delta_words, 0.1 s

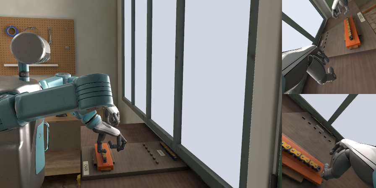R -113 368 958, 6 100 0, 99 -6 16, 23, tips 16 20 107, 17 74 108, 6 43 71. L -152 356 1308, 0 100 0, -75 0 66, 11, tips 17 -28 107, 17 -66 108, 6 -43 74. Base. Camera 445, 0 13 99, 100 -1 0

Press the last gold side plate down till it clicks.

R right 32 up 5 near 24 ccw 14 tipleft 1 open 3t500497500i500501500m500500502 L right 0 open 1t500500500i500500500m500500500
